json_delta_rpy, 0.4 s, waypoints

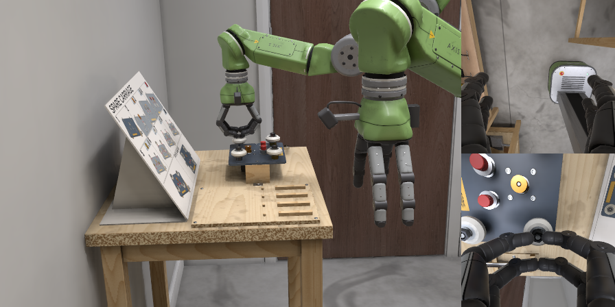R 591 -383 902, 0 0 -100, 100 3 0, 9, tips 18 -12 131, 18 13 131, -18 6 128, -18 -7 128. L 385 363 1009, 0 0 -100, 0 -100 0, 126, tips 18 74 147, 18 -74 147, -18 -74 147, -18 74 147. Base. Camera 584 1164 1336, 2 -95 -30, -100 -1 -5

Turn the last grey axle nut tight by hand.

{"right": {"position": {"x": -2.3, "y": -0.1, "z": -0.1}, "rotation": {"roll": 0.1, "pitch": 0.1, "yaw": -6.0}, "grip": 0.00, "thumb": {"thumb_x": 0.0, "thumb_y": 2.9, "thumb_z": -1.9}, "index": {"index_x": 0.0, "index_y": -6.8, "index_z": -3.8}, "middle": {"middle_x": 0.0, "middle_y": -1.7, "middle_z": -1.1}, "ring": {"ring_x": 0.0, "ring_y": 1.2, "ring_z": -0.7}}, "left": {"position": {"x": 0.1, "y": 0.1, "z": 0.0}, "rotation": {"roll": 0.0, "pitch": -0.1, "yaw": 0.0}}, "base": {"forward": 0.1, "left": 0.0, "turn_left": 0.0}}
